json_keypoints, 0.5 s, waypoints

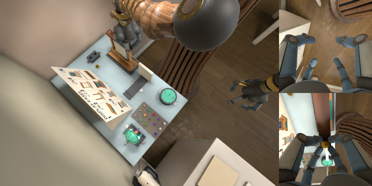R 284 -406 1059, -1 0 -100, -32 95 0, 30, tips 0 -26 179, 25 0 179, 0 24 179, -24 0 179. L 347 308 973, 0 0 -100, -71 -71 0, 90, tips 0 55 179, 55 0 179, 0 -55 179, -54 0 179. Base. Camera 745 -161 1740, -28 -11 -95, -34 94 -1
{"right": {"points": [285.3, -405.8, 1179.4, 292.5, -429.7, 1059.4, 276.5, -382.1, 1059.5], "thumb": [0.0, -26.0, 178.7], "index": [24.6, -0.4, 179.0], "middle": [0.5, 23.7, 178.9], "ring": [-24.3, -0.1, 179.0]}, "left": {"points": [346.8, 308.5, 1093.2, 308.1, 269.3, 973.2, 385.7, 347.1, 973.1], "thumb": [0.0, 54.8, 178.8], "index": [54.7, 0.0, 178.9], "middle": [0.0, -54.7, 178.9], "ring": [-54.3, 0.0, 179.1]}, "base": [0.0, 0.0, 0.000]}

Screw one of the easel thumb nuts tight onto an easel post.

{"right": {"points": [284.6, -406.7, 1178.8, 310.1, -410.7, 1058.8, 259.0, -403.1, 1058.8], "thumb": [0.0, -25.4, 178.7], "index": [25.9, -0.2, 179.0], "middle": [0.0, 25.9, 178.8], "ring": [-25.6, -0.2, 179.0]}, "left": {"points": [346.7, 308.4, 1093.3, 308.0, 269.2, 973.3, 385.6, 347.1, 973.2], "thumb": [0.0, 54.7, 178.8], "index": [54.7, 0.0, 179.2], "middle": [0.0, -54.7, 179.2], "ring": [-54.7, 0.0, 179.2]}, "base": [-0.1, 0.1, 0.000]}
